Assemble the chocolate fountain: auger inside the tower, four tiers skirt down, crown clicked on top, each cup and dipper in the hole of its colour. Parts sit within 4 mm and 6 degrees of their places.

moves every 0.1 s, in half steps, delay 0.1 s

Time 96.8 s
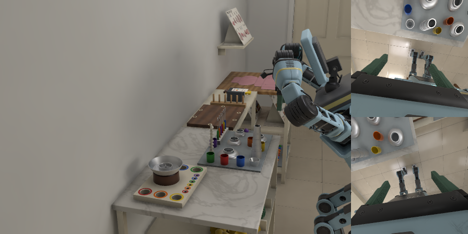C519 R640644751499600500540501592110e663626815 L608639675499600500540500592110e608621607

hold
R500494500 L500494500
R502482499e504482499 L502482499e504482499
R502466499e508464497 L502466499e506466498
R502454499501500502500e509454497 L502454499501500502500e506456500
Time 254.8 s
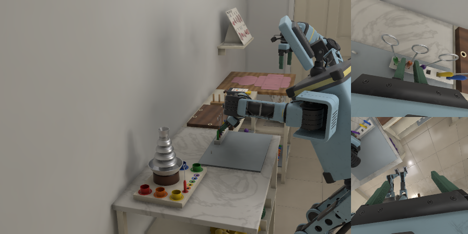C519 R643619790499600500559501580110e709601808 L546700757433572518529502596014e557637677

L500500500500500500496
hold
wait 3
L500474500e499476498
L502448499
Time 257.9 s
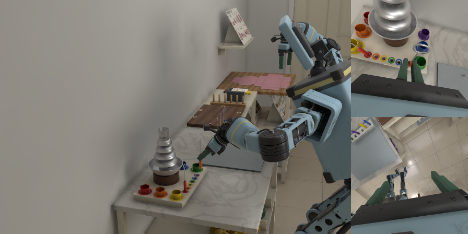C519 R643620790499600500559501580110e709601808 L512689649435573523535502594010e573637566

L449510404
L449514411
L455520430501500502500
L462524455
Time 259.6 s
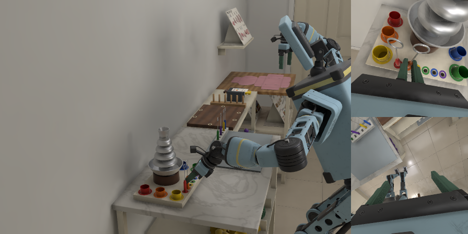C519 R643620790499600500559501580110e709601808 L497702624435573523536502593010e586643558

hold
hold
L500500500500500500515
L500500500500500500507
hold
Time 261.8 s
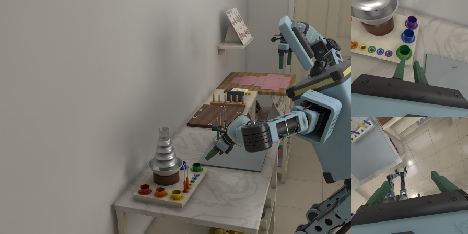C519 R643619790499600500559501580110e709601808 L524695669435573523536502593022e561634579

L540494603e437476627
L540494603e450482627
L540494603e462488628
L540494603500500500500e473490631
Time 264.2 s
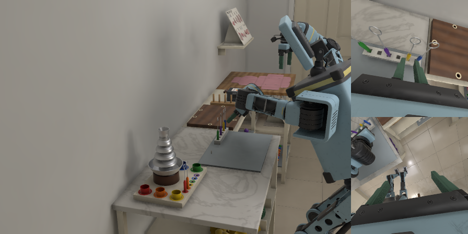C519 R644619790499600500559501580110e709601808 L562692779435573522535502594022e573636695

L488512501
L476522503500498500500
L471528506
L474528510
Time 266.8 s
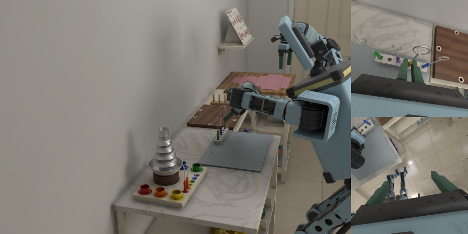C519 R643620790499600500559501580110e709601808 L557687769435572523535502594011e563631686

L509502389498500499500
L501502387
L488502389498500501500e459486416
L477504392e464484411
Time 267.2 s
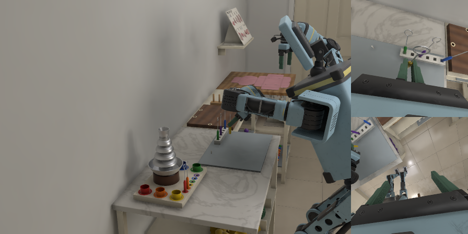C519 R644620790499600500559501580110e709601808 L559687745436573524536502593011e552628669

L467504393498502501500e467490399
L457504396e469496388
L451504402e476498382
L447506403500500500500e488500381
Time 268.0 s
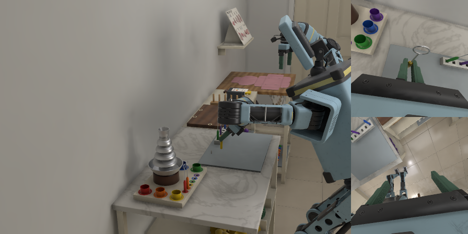C519 R643620790499600499559501580110e709602809 L541689701436573524538502593011e544626621

L445502406e541516369
L445506406500500500500e552522377
L445502406e562522378
L445502406500502500500e571526388
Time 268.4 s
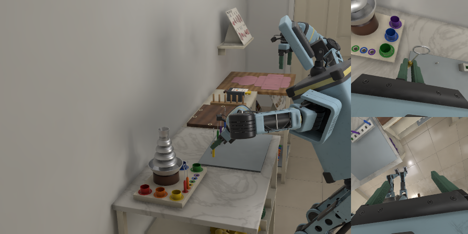C519 R643620790499600500559501580110e709601809 L528689680436573525539503592011e552630592

L445502404
L445502406501502502500
L445502404
L445504404
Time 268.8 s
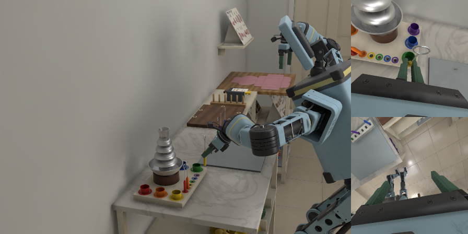C519 R643619790499600500559501580110e709601808 L517690659436573526540503591011e569636570

L445504406
L445508410500502500500e554522465
L452516429e536518479
L461522451
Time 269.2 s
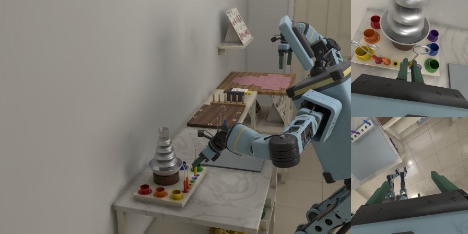C519 R644620790499600500559501580110e709601808 L505691638437573526541503591011e582641560

L479516477
hold
L500500500
hold
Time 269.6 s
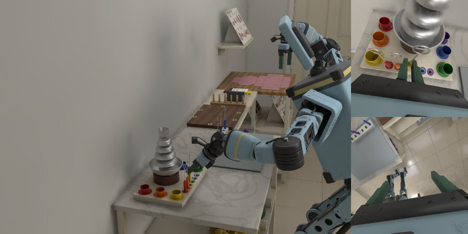C519 R643620790499600500559501580110e709601808 L500695632437573526541503591011e584642559

hold
L502508499
L502516499502500499500
L502520499
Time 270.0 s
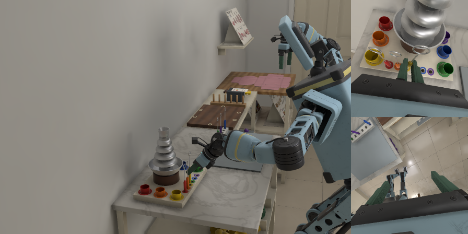C519 R643620790499600500559501580110e709601808 L500696632437573527541503591011e584642559

L500520500
L498522501
L499524498
L500520500
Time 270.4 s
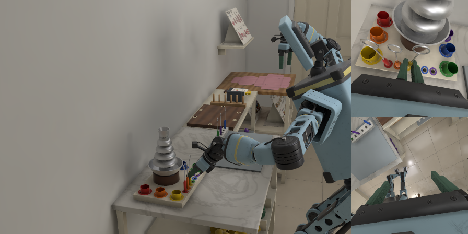C519 R643619790499600500559501580110e709601808 L500700631437573527541502591011e584642559

L500512500
L500506500
hold
hold
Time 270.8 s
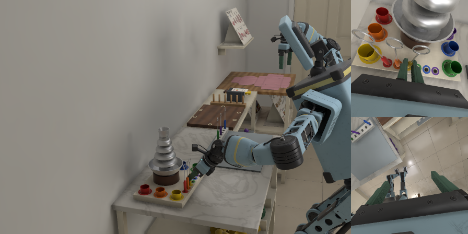C519 R643619790499600500559501580110e709601808 L500703631437573527542502591011e583641560

L500500500500500500514
L500500500500500500507
hold
hold
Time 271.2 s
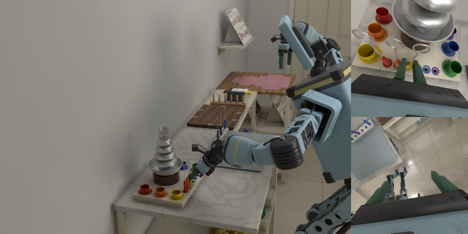C519 R643619790499600500559501580110e709601808 L500703631437573527542502591018e583641560

hold
hold
L522486491500500500505
L547472488
L553472510e533514484
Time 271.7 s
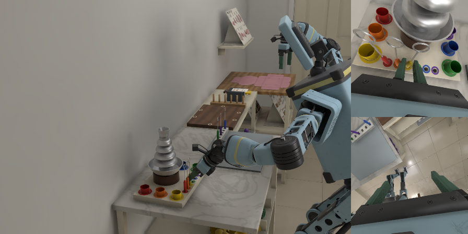C519 R643620790499600500559501580110e709601808 L500703631437573527542502591019e585642559

L549480540500498500500e501510502
L542488571
L540492593500498500500
L539494599498496501500
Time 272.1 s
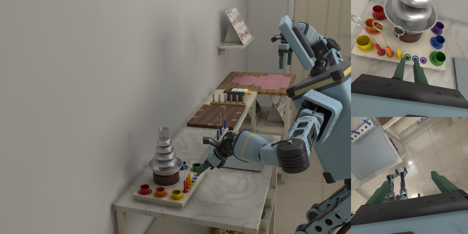C519 R644619790499600500559501580110e709601808 L512697638436572527541502591023e586643558

L542494600499496498500
L542492600499496498500
L539492599
L540492601500498500500
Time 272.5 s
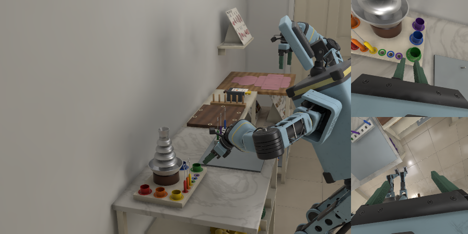C519 R643619790499600500559501580110e709601808 L521695660436573524538502593023e567636572

L540492601500496500500
L542492600
L542494600500498500500e445482626
L539492599500496500500e458480633
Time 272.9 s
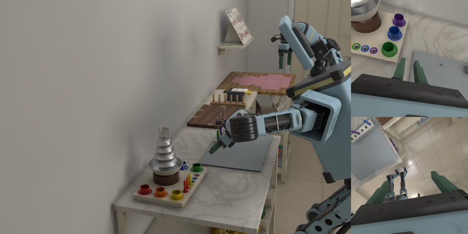C519 R643619790499600500559501580110e709601808 L530693682435572523536502593023e550631597

L540492601e470486632
L540492601499498498500e484496630
L539492599499498498500e495496624
L539492599500496500500e502496620
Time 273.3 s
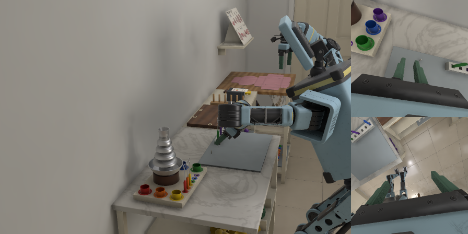C519 R643619790499600500559501580110e709601808 L538692704435573521534503594023e543628625

L539494599e511500616
L540490601500498500500e520500613
L539490599500498500500e526504605
L536494596502498499500e533504599
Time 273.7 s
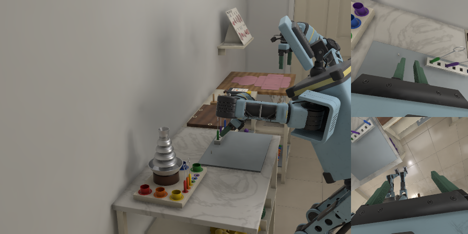C519 R643619790499600500559501580110e709601808 L547690726434573520531503595023e545628651

L530500587502498499500
L506512565
L487524541500500500500
L485518519
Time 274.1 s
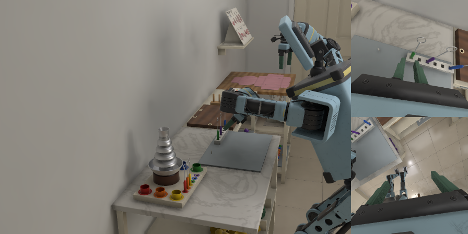C519 R644620790499600500559501580110e709601808 L552690744434572519529502596023e552630669

L493506504
hold
L500500500
L498502501
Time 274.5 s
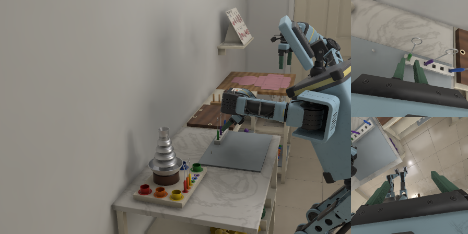C519 R643619790499600500559501580110e709601808 L550692747434572519529502596023e552632670

L488512503
L479524506
L471530508
L471528508
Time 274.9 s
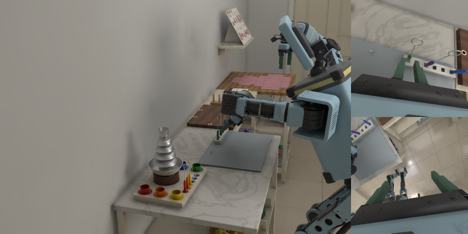C519 R644619790499600500559501580110e709601808 L548695747434572519530502596023e552633670

L477520507
L485514504e501502502
hold
L498502501
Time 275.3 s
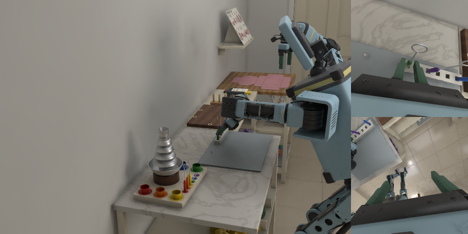C519 R643620790499600500559501580110e709601808 L543700749434572519530502595023e552636670

hold
L500500500
L500500500500498500486
hold
hold
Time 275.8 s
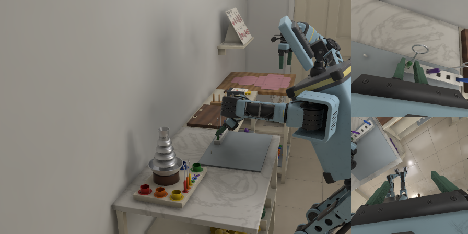C519 R643619790499600500559501580110e709601808 L543700749433572519529502596020e552636670

L500500500500500500496
hold
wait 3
L502474501
L502446499
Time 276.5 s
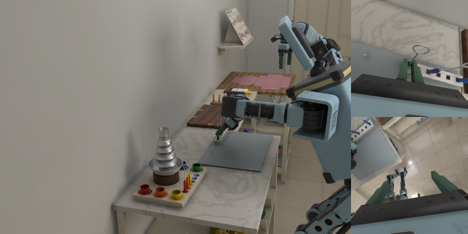C519 R643620790499600500559501580110e709601808 L543700749433572518529502596011e552636671

L496440487
L489450470500502500500e486462465
L478472440
L470488411
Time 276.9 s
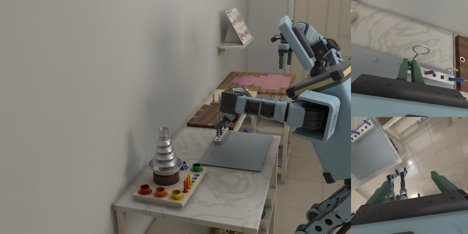C519 R644619790499600500559501580110e709601808 L542688745434572519530502595010e550629666

L466500397500502500500e467496395
L465500396e477490392
L465500394e485490390
L463500396500502500500e492496388
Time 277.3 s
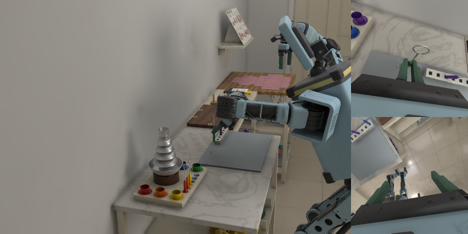C519 R643619790499600500559501580110e709601808 L534687722434572520531502595010e544627645

Re498506501 L465508394e498506380
L463496394500502500500e510502378
L465496396e521502377
L467504393498502501500e530514375
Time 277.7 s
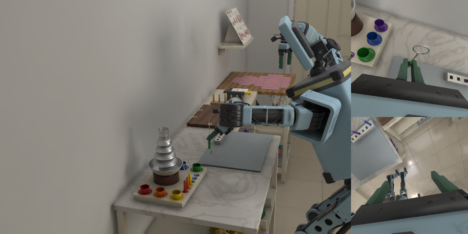C519 R643619790499600500559501580110e709601808 L526688699435573521533502594010e544626619

L465500396e540512380
L465502396500502500500
L463500396
L463498396
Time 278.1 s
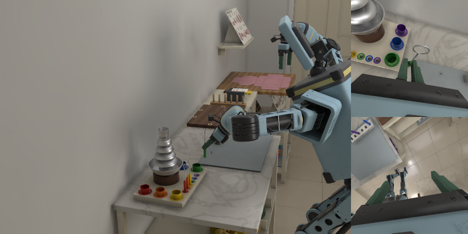C519 R643620790499600500559501580110e709601808 L519688676435573522534502594011e553630592

L463502396500502500500
L463504396
L462512399499502502500
L457518404
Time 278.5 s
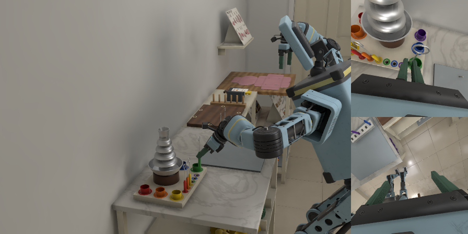C519 R643619790499600500559501580110e709601808 L511689653435573523535502593011e569636570

L459524424e550518465
L466528449e526514482
L479518477
L491506492500500500500
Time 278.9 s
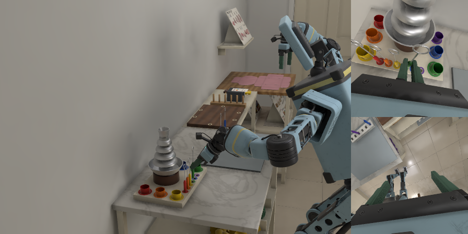C519 R643620790499600500559501580110e709601808 L503694639435572523536503593010e580640562

hold
L502500499
hold
hold
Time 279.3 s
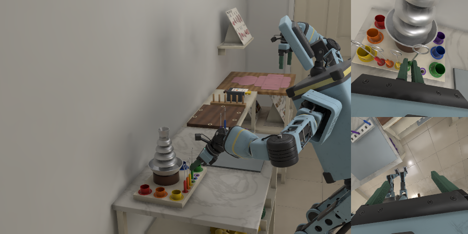C519 R644619790499600500559501580110e709601808 L503694638435572523536503593010e580640562

L500508500
L500516500502500499500
L500520500
L500522500
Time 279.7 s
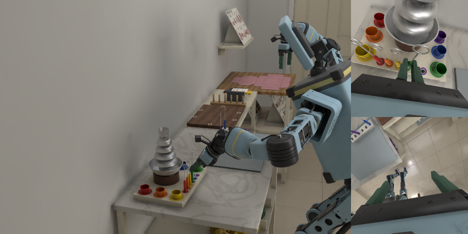C519 R643619790499600500559501580110e709601808 L503696638435572523536502593011e580640562

L500522500
L500522500
L500520500
L500514500
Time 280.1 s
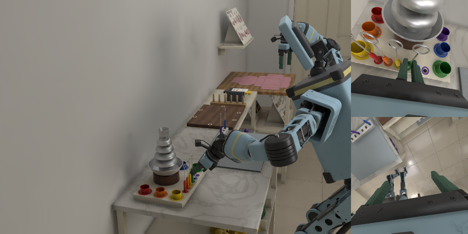C519 R643619790499600500559501580110e709601808 L503701638435572524536502593011e579640562

L500506500
hold
hold
L500500500499500498514
L500500500499500498507
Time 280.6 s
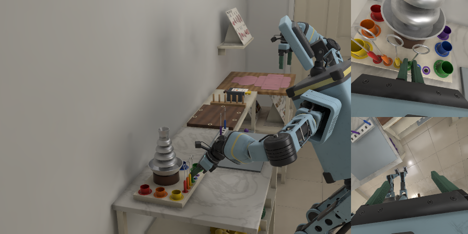C519 R643619790499600500559501580110e709601808 L503702638435572524536502593011e578640563

L500500500500500500500
hold
hold
hold
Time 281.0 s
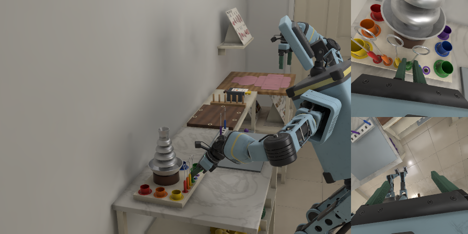C519 R643619790499600500559501580110e709601808 L503703638435573523536502593018e578640563

hold
L523486493500500500505
L545474491
L553474510
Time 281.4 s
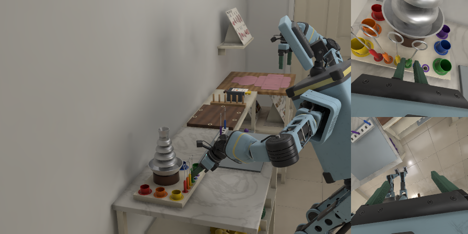C519 R643620790499600500559501580110e709601808 L506701637435573523536502593023e580640562

L549482540
L544488573
L539494593
L538494601
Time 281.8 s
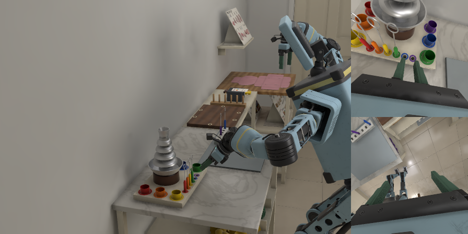C519 R644619790499600500559501580110e709601808 L516697648435572524536502593023e579640562

L540494601e410472583
L540494601499498498500
L537494600
L539496599
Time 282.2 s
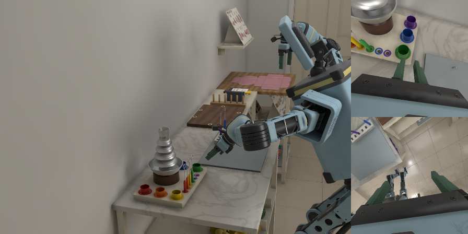C519 R643619790499600500559501580110e709601808 L525695670435573523535502594023e560634580

L539494597e442478617
L540494601e451482625
L540494601e463484630
L539496599
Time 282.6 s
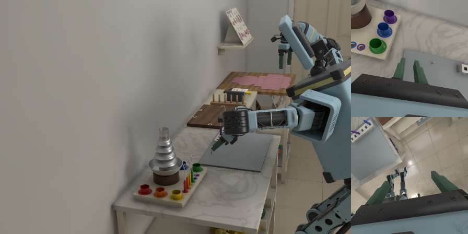C519 R643619790499600500559501580110e709601808 L533694692435573523535502594023e546630606

L539492599
L537492600500500500500
L540496601e506496621
L540494601e512494611
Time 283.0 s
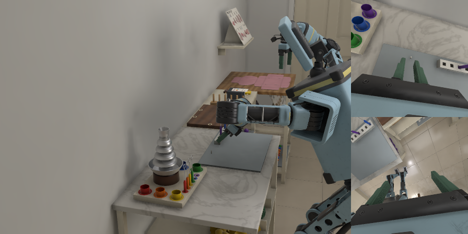C519 R643619790499600500559501580110e709602808 L542693714435573522535502594023e543629633

L538492601500500500500e519502607
L539496599e526508603
L537488600e532502595
L539496599e537504591
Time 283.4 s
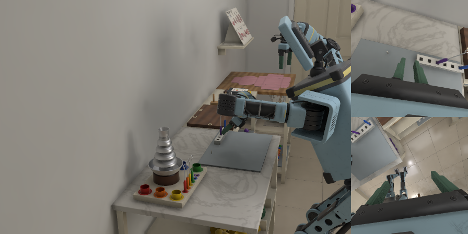C519 R643619790499600500559501580110e709601808 L550691736435573522534502594023e547629657

L540496601e546510595
L537492600e550506585
L539494599e555510582
L539496599501500498500e563508582
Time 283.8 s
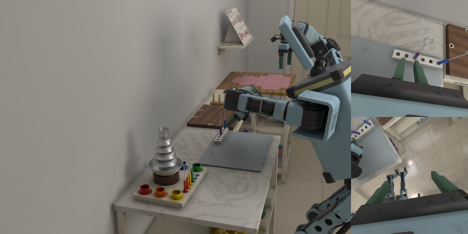C519 R643619790499600500559501580110e709601808 L559690758435572522534502594023e557630678

L538494601
L534494596
L528502588
L504514565
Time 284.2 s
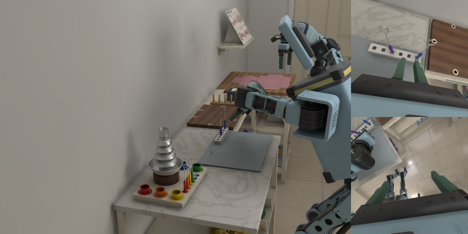C519 R644620790499600500559501580110e709601808 L567689779435573522534502594023e572633695

L485524542
L483520520501500502500
L491506505
hold
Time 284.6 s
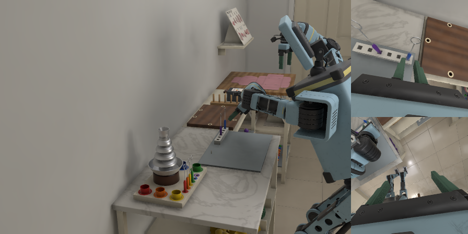C519 R643620790499600500559501580110e709601808 L565692787435573521533502594023e581638701

hold
L486512502
L474522505
L469528507
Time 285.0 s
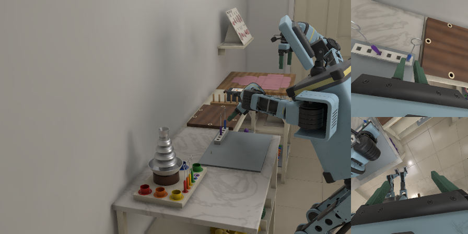C519 R644619790499600500559501580110e709601808 L563694787435573522534502594023e581638701

L473526508
L479522506
L485514506e504520501
L492508502
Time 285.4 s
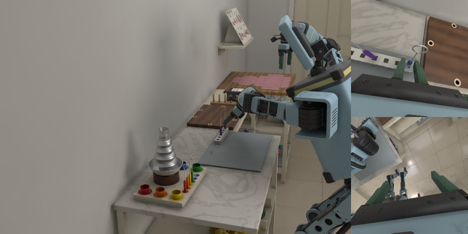C519 R643620790499600500559501580110e709601808 L558699789435573522534502594023e582642702

hold
hold
hold
L500500500500500500486
hold
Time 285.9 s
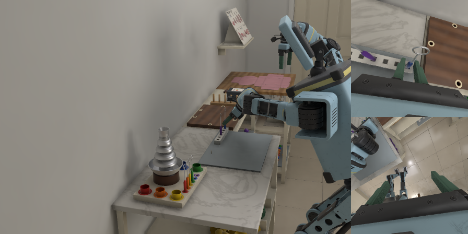C519 R643619790499600500559501580110e709601808 L557699789435573522534502594023e582644702

hold
L500500500500500500496
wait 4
L500474500
L501446498
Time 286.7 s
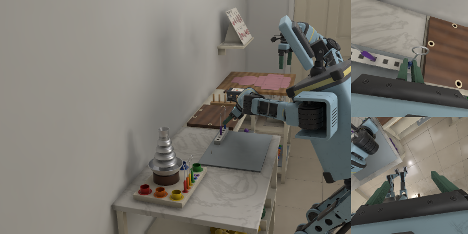C519 R643619790499600500559501580110e709601808 L557699789435573522534502594011e582644702

L500438485
L501448468
L499466438500502500500e436468452
L499484411e422472433
